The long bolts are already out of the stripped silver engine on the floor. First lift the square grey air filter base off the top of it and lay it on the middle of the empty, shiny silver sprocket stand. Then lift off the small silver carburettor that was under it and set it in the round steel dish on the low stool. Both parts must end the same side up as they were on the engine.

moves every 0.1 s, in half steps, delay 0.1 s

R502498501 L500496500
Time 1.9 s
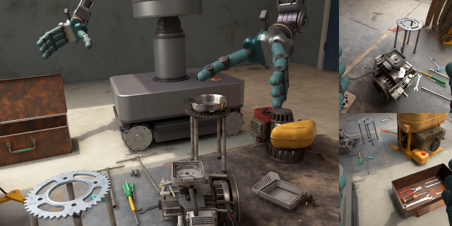C518 R368526604501543410400504501202t500381732i537616735m500616735r463616735e406403742 L549545437434542438429493570202t500620732i537383734m500383734r463383734e583399491

Li500497499r500497499
Li500483493r500483493
L500498503i500472487r500472487
Li500462478r500462478
Li500473482r500473482
Li500481486r500481486
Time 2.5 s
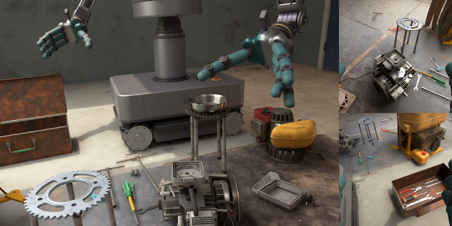C518 R368526604501543410400504500202t500381732i537616735m500616735r463616735e406403742 L549545438434542438429493570202t500620732i537349718m500383734r463349718e583399491

L500496500i500490492r500490492
hold
Lt500499500m500501500
L493502499500496500500t500494500m500506500
L483508495501492498500t500488500m500512500
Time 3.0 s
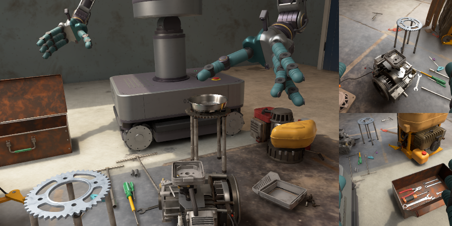C518 R368526604501543410400504500202t500381732i537616735m500616735r463616735e406403742 L549545437435543438429493570202t500619732i537338709m500384735r463338709e583399490

L464520490505482497500t500489500m500512500
L445530481508472494500t500490500m500511500
L431540479511468491500t500493500m500511500
L428542479511466491500t500494500m500511500
L426544478512464492500t500494500m500511500
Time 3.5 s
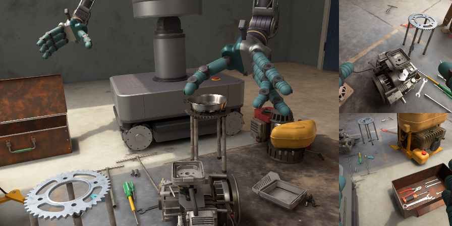C518 R368526604501543410400504500202t500381732i537616735m500616735r463616735e406403742 L536553432451549428415493553173t500604733i537339709m500403735r463339709e580399488

L426546478512464492500t500493499m500511500
L429546475512464492500t500492499m500511500
L432548475512466492500t500492499m500511500
L437552472514466491500t500492500m500512500
L443554471514466491500t500491500m500512500
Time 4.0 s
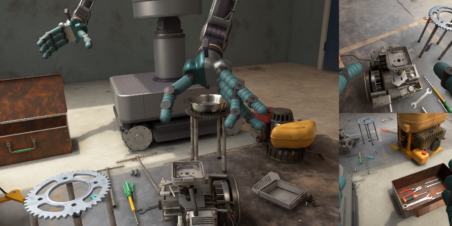C518 R368526604501543410400504500202t500381732i537616735m500616735r463616735e406403742 L518567425480559422402496522146t500593732i537339709m500419735r463339709e568409485

L457546476509470492500t500491500m500512500
L476534485507478495500t500490500m500512500
L492518491505488497500t500490500m500510500
Lt500490500m500505500
R500496500 Lt500490500m500504500
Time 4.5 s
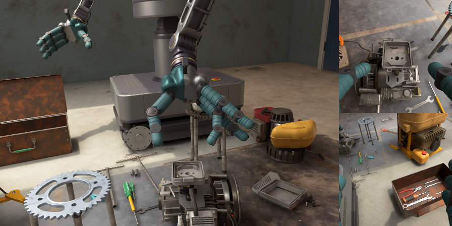C518 R368526604501543410400504500202t500381732i537616735m500616735r463616735e406403742 L511578420499564423400500501116t500581732i537339709m500437735r463339709e554419483

Lt500490500m500502500
Lt500490500
R502498501 Lt500497500
Lt500494500i500499499m500512499r500499499
L503494500t500498500i500497497m500501500r500497497
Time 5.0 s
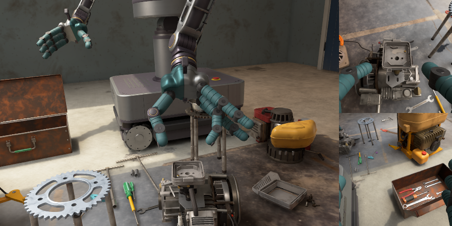C518 R368526604501543410400504500202t500381732i537616735m500616735r463616735e406403742 L511578420499565424400500501102t500569732i537339709m500439735r463339709e554418483

Lt500495500m500498500
Lt500496500i500495495r500495495
Lm500497500
hold
L500498500r500494495
L498504493i500494495
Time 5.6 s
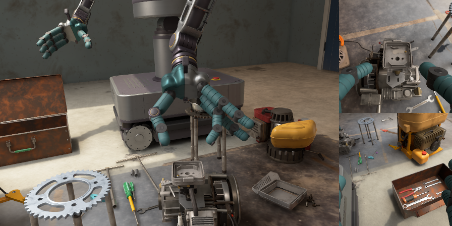C518 R368526604501543410400504500202t500381732i537616735m500616735r463616735e406403742 L512577420499565424400500501096t500564732i537340710m500440735r463340710e554418482

L497512482r500496496
L496526468498500499500i500496496r500500499
L499532459i500500499r500501501
L498532463i500501501
L498524469
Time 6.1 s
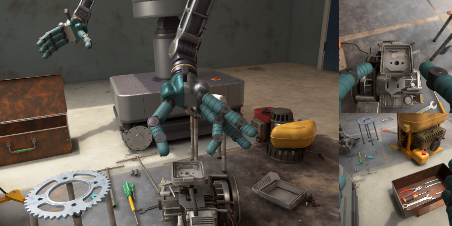C518 R368526604501543410400504500202t500381732i537616735m500616735r463616735e406403742 L511583413499564423400500502096t500564732i537336706m500440735r463336706e549423484

L500520473
L500516473
L500514479
L499510486
L501502493
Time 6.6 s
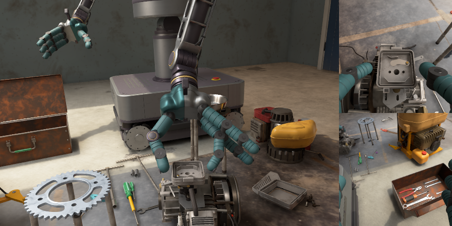C518 R368526604501543410400504500202t500381732i537616735m500616735r463616735e406403742 L511590406499564423400500502096t500564732i537336707m500440735r463336707e542428486

hold
hold
L500496500
hold
hold
L500496500
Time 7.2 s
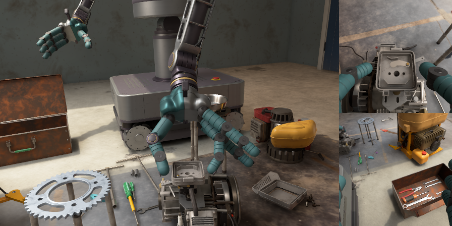C518 R368526604501543410400504500202t500381732i537616735m500616735r463616735e406403742 L511591404499564423400500501096t500564732i537336707m500440735r463336707e541429486

L498496499
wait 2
Lm500501500
Lt500495500m500505500
hold
Lt500495500m500505500
Lt500495500m500505500
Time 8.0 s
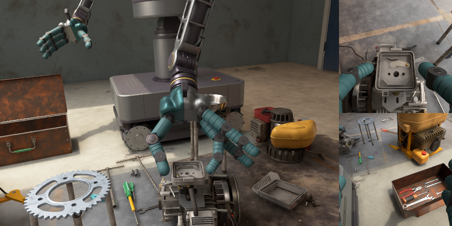C518 R368526604501543410400504500202t500381732i537616735m500616735r463616735e406403742 L510591404499564423400500501090t500561732i537336707m500443735r463336707e541429486

Lt500495500m500505500
Lt500495500m500505500
Lt500495500m500505500
Lt500495500m500505500
Lt500499500m500502500
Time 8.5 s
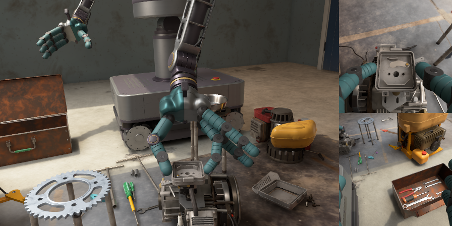C518 R368526604501543410400504500202t500381732i537616735m500616735r463616735e406403742 L510591404499564423400500501077t500554732i537336707m500449735r463336707e541429486

Lt500495499i500503502m500508499r500503502
Lt500491498i500508507m500514497r500508507
Lt500489497i500510508m500517496r500510508
L499490502i500510508r500510508
L499478502t500488498i500510508m500518496r500510508e515488495
L497456497i500510507r500510507
L492434493i500511507r500511507
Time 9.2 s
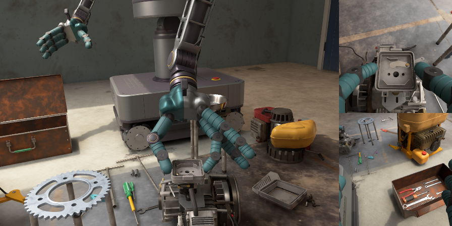C518 R368526604501543410400504500202t500381732i537616735m500616735r463616735e406403742 L510589405499564424400500501075t500553731i537348717m500451734r463348717e543427485

L479420487i500511507r500511507
L463412481i500511507r500511507
L443420471499502502500i500511506r500511506
L429434462499506502500
L421452457500508500500
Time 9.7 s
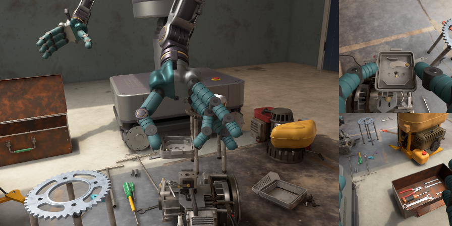C518 R368526604501543410400504500202t500381732i537616735m500616735r463616735e406403742 L502569401499565424400500502074t500553732i537365728m500451734r463365728e547411474

L416466456498508499500i500505502r500505502e453486475
L422478464499506502500i500506502r500506502e458498484
L440486471499506502500e464502490
L456490477e471504493
L463494481499504502500
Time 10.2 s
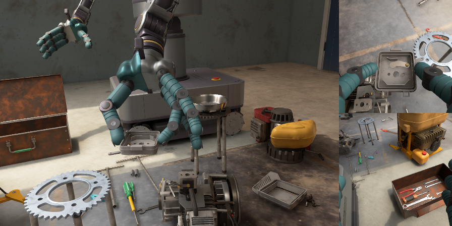C518 R368526604501543410400504500202t500381732i537616735m500616735r463616735e406403742 L483562390494565424400500508074t500553732i537375732m500451734r463375732e537407468

L455496479499506502500
L440496471500506500500
L424498463500506500500
L414500459500508500500
L415504460500508500500
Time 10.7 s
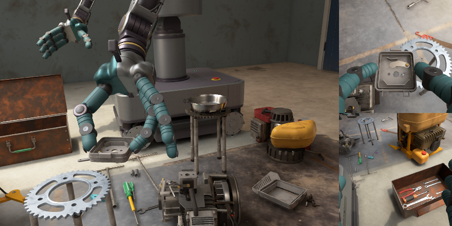C518 R368526604501543410400504501202t500381732i537616735m500616735r463616735e406403742 L467563382490564424401500513074t500553732i537375732m500451734r463375732e526409466

L422506464500508500500
L444510475
L470510489500504500500
L487506497
hold
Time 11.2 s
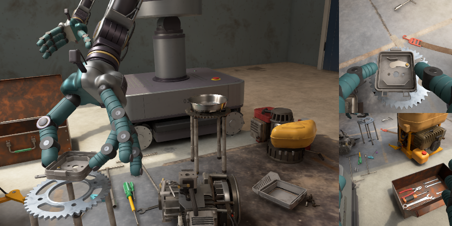C518 R368526604501543410400504500202t500381732i537616735m500616735r463616735e406403742 L450566374486564425402500518074t500553732i537375732m500451734r463375732e510414468

hold
hold
hold
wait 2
L504496501
hold
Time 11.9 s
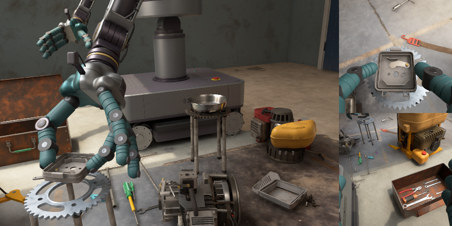C518 R368526604501543410400504501202t500381732i537616735m500616735r463616735e406403743 L449567374486564425402500519074t500553732i537375732m500451734r463375732e510414468

hold
L500496500
L495504496
L490516494
L487524494
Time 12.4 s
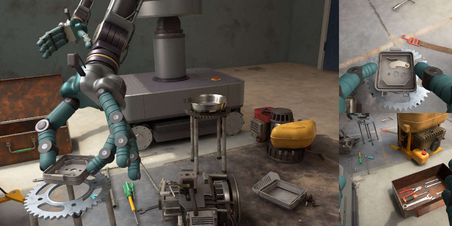C518 R368526604501543410400504500202t500381732i537616735m500616735r463616735e406403742 L449568373486564425402500519074t500553732i537375732m500451734r463375732e509415469

L487524497
L491520498
L497516500
L500512500
L499510502
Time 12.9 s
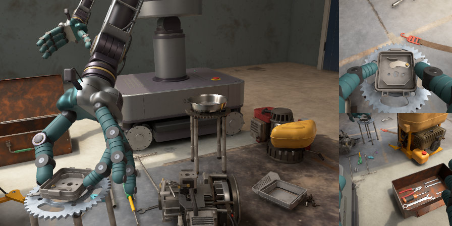C518 R368526604501543410400504500202t500381732i537616735m500616735r463616735e406403743 L447575372486564425402500519074t500553732i537375732m500451734r463375732e503423474

hold
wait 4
Lt500494499m500509498
Lt500499500m500501500
Lt500501500m500499500
Lt500502500m500499500
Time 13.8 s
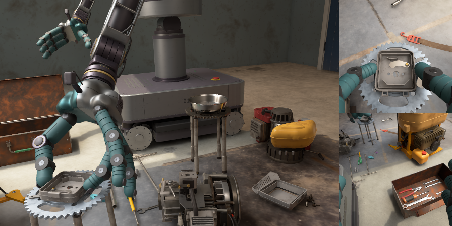C518 R368526604501543410400504500202t500381732i537616735m500616735r463616735e406403743 L447577372486564425402500519076t500554732i537375732m500449735r463375732e501425476

Lt500502500m500498500
Lt500503500m500498500
Lt500507500i500484492m500493500r500484492
Lt500506500i500478488m500494500r500478488
Lt500504500i500478487r500478487
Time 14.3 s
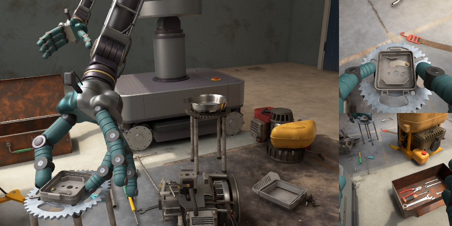C518 R368526604501543410400504500202t500381732i537616735m500616735r463616735e406403743 L447577372486564425402500519086t500559732i537368728m500445735r463368728e501425476

Li500480486r500480486
Li500484489r500484489
Li500488492r500488492
Li500491493r500492493
Lr500496496
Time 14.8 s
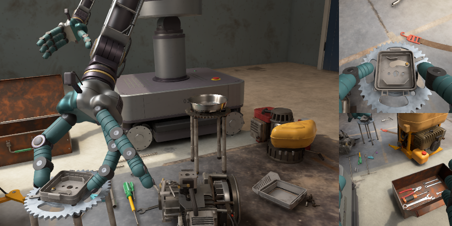C518 R368526604501543410400504500202t500381732i537616735m500616735r463616735e406403743 L447577372486564425402500519091t500561732i537339710m500442735r463339710e501425476

hold
Li500496496r500496496
Lr500496496
Lr500496496
Lr500496496
L500494503r500496496
Lr500496497
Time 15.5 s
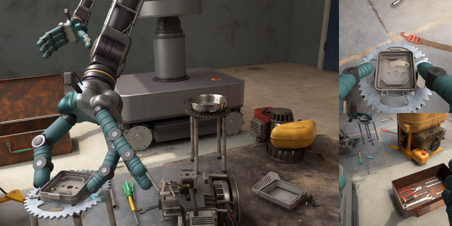C518 R368526604501543410400504500202t500381732i537616735m500616735r463616735e406403743 L447577372486564425402500519091t500561732i537339710m500442735r463345714e501425476

hold
L500496500
Lr500494494
L499494502r500494494
L502484504r500494494
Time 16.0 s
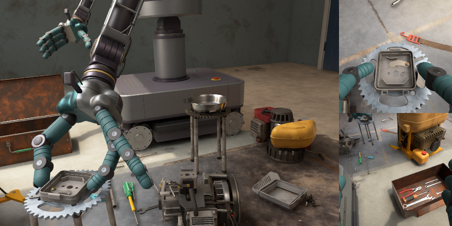C518 R368526604501543410400504500202t500381732i537616735m500616735r463616735e406403742 L447577372486564425402500519091t500561732i537339710m500442735r463342712e501425476

L506474511r500496496
L519458524
L534450540t500497500i500497497m500503500r500492493e569452467
L556456552t500492500m500508500
L569472558502498501500t500488500m500512500
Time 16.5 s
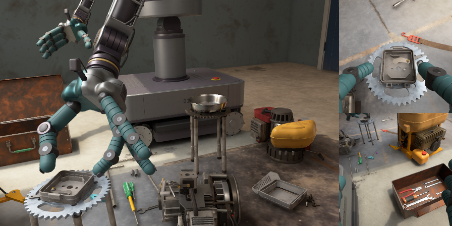C518 R368526604501543410400504500202t500381732i537616735m500616735r463616735e406403742 L451569378486564425402501518090t500561732i537339710m500442735r463345714e511416469

L578488560502496501500t500499500m500501500
L582500561502494501500t500496500i500497497m500505499r500498498
L585510561502492501500i500495496m500503500r500498498
L583514560502492501500t500495500m500505500
L583518560500492500500t500495500m500504500e557516526
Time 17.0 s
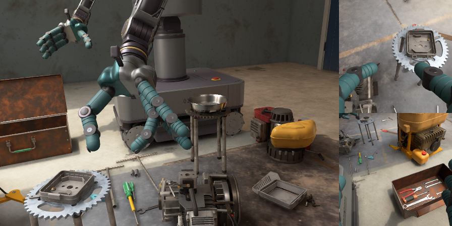C518 R368526604501543410400504500202t500381732i537616735m500616735r463616735e406403742 L471567394489566426401500514073t500553732i537341711m500451734r463339710e530410468

L582520558500494500500t500497499i500499499m500504499e556518527
L582524558503492500500t500493499i500504503m500510498r500501501e550518528
L583526557503492500500t500499500i500500499m500502500r500496497
L584528552501492498500t500495499i500503503m500506499r500499499
L583534551501492498500t500501501i500496497m500495502r500496496
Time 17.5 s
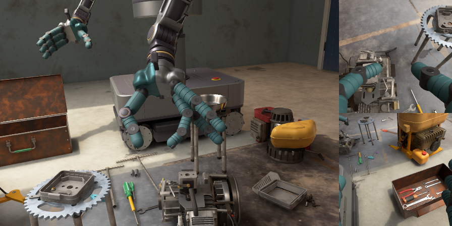C518 R368526604501543410400504500202t500381732i537616735m500616735r463616735e406403742 L493573409494567426400500507058t500546731i537339709m500460733r463340711e544414475

L569540542503494500500m500496501r500496496
L559542530502494501500
L536534513r500494494
L514524502501496498500
L503510497
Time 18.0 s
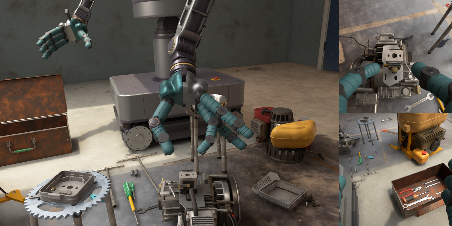C518 R368526604501543410400504500202t500381732i537616735m500616735r463616735e406403742 L510584419497568427400499503063t500547732i537336707m500456735r463340710e551421483

Lr500496496
hold
L500496500r500496496
Lr500496496
Lr500496496
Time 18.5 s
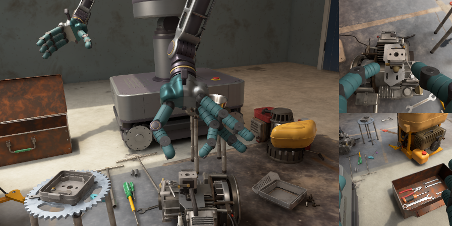C518 R368526604501543410400504500202t500381732i537616735m500616735r463616735e406403742 L511586418499569427400500501064t500547732i537336707m500456735r463342712e549422483

L500498500r500496496
L498498499r500496496
Lr500496496
Lr500496496
Lr500491492
hold
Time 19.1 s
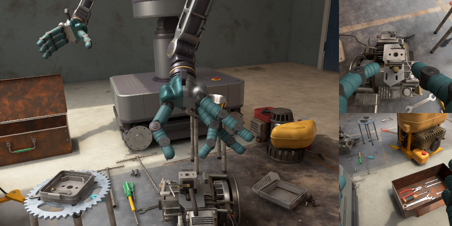C518 R368526604501543410400504500202t500381732i537616735m500616735r463616735e406403742 L510586418499569427400500501064t500547732i537336707m500456735r463346715e549422483

L501500496
L502506489
L501518477500502500500r500494495
L501530466
L500534463r500497497
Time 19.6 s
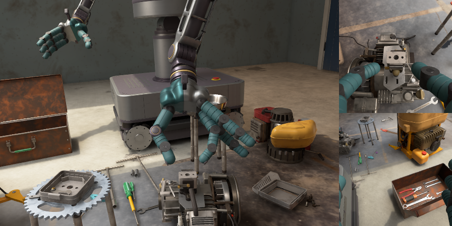C518 R368526604501543410400504500202t500381732i537616735m500616735r463616735e406403742 L511590414499569427400500502064t500547732i537336707m500456735r463337708e547424484

L499528467
L500520476
L500512482
L499508489
hold
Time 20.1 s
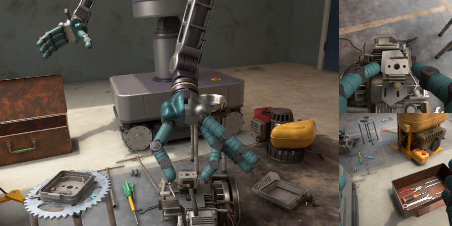C518 R368526604501543410400504500202t500381732i537616735m500616735r463616735e406403742 L511597406498569427400500502064t500547732i537336707m500456735r463336707e540431487

hold
hold
hold
Lt500495500m500505500
hold
Lt500495500m500505500
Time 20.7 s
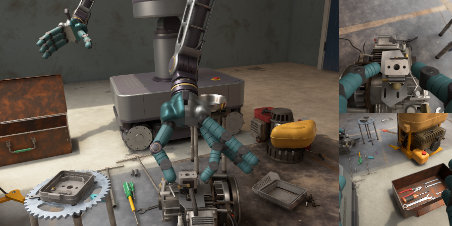C518 R368526604501543410400504500202t500381732i537616735m500616735r463616735e406403742 L511597406499569427400500502060t500545732i537336707m500458735r463336707e539431487

Lt500495500m500505500
Lt500495500m500505500
Lt500495500m500505500
Lt500499500m500505500
Lt500501500m500505500
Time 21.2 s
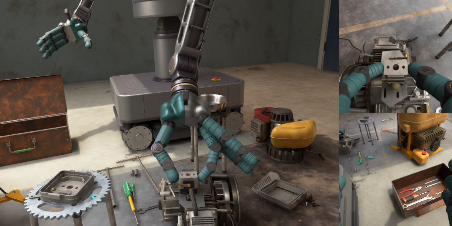C518 R368526604501543410400504500202t500381732i537616735m500616735r463616735e406403742 L511597406499569427400500502046t500539732i537336707m500465735r463336707e539431487

Lt500496499i500501501m500505499r500502502
Lt500491498i500506505m500510497r500509508
Lt500487496i500511510m500514495r500510508
Li500511509m500514495r500510508
L500490500t500488497i500510508m500516495r500510508
L500478500i500510508r500510507
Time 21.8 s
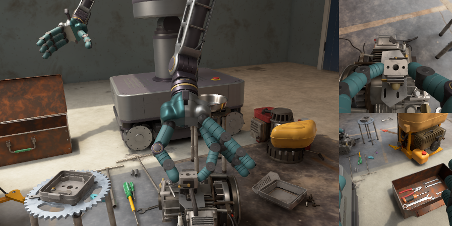C518 R368526604501543410400504500202t500381732i537616735m500616735r463616735e406403742 L510597406499569427400500502043t500537731i537346716m500466734r463347716e539431487

L501458498i500511507r500511507
L502434501i500509506r500510507
L502412504i500507504r500511506e551430463
L502400510i500508505r500510506
L506398521r500505502
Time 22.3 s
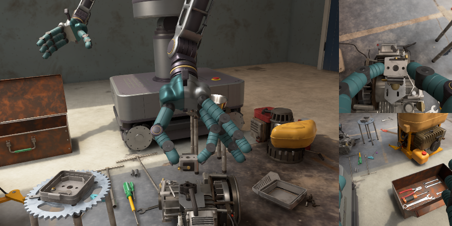C518 R368526604501543410400504500202t500381732i537616735m500616735r463616735e406403742 L511582407500569428400501501042t500537732i537360725m500466734r463363727e547419480

L509402535i500506503r500505502
L513412549499500502500
L516424564499496502500i500503501r500506503
L519438578496492502500i500504502r500506503
L523454589496490502500i500505502r500506502e544498525
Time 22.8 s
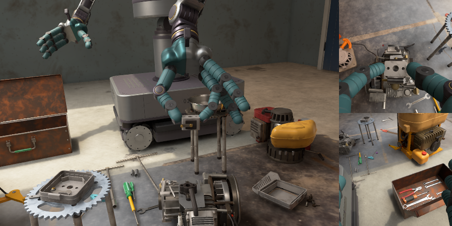C518 R368526604501543410400504500202t500381732i537616735m500616735r463616735e406403742 L514558420501570429400500499042t500537732i537368729m500466734r463371730e561399474

L523470595497488500500e540514533
L525482599497488500500i500504501
L525492602497488500500i500504501
L525496602497488500500
L524498603497488500500
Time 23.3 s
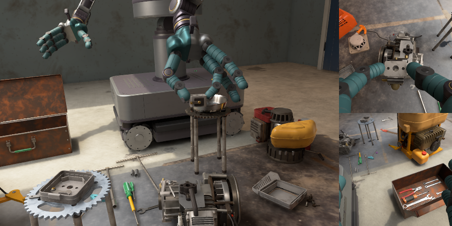C518 R368526604501543410400504500202t500381732i537616735m500616735r463616735e406403742 L521553446508570429401500489042t500537732i537375732m500466734r463376732e571400481

L524500603497486500500e505542531
L525502605498486499500e490542521
L525500602498488499500e489542522
L524502603498488499500e478544516
L525504602498486499500e482548521
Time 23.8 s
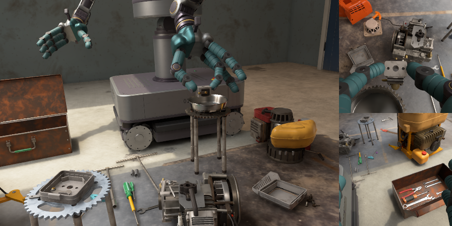C518 R368526604501543410400504500202t500381732i537616735m500616735r463616735e406403742 L529553474516569429402500478042t500537732i537376732m500466734r463376732e573409488

L524510598500486500500
L523512589500488497500
L517516568500490497500
L508518539e486532519
L504514520500496500500e480518501
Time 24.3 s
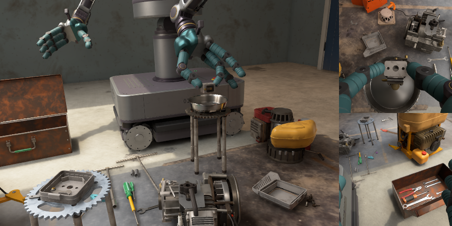C518 R368526604501543410400504501202t500381732i537616735m500616735r463616735e406403742 L534556496523569431405500469042t500537732i537376732m500466734r463376732e572420497

L502506507
hold
hold
hold
L501508498506500500500
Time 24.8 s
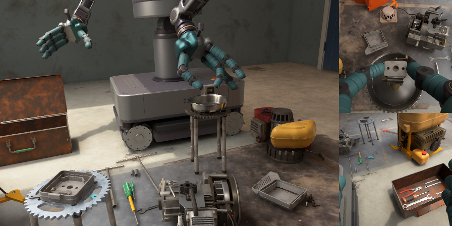C518 R368526604501543410400504500202t500381732i537616735m500616735r463616735e406403742 L535558497523568431405500468042t500537732i537376732m500466734r463376732e570423498

L503520497510500501500
L505534497517500502500
L504540498521500503500
L504534498517500502500
L506524500510500501500
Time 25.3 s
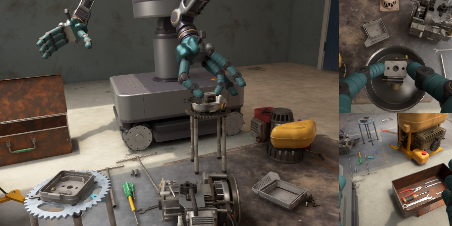C518 R368526604501543410400504500202t500381732i537616735m500616735r463616735e406403742 L535566497523576439405503468042t500537732i537376732m500466734r463376732e569420495

L502516501
L502510501
L502504501
hold
L500498500
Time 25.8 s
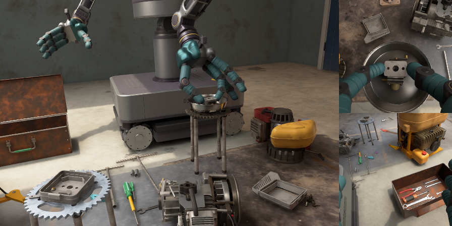C518 R368526604501543410400504500202t500381732i537616735m500616735r463616735e406403742 L536570497523578441405504468042t500537732i537376732m500466734r463376732e568421495

hold
hold
hold
Lt500495499m500509498
Lt500499500m500501500
Lt500501500m500499500
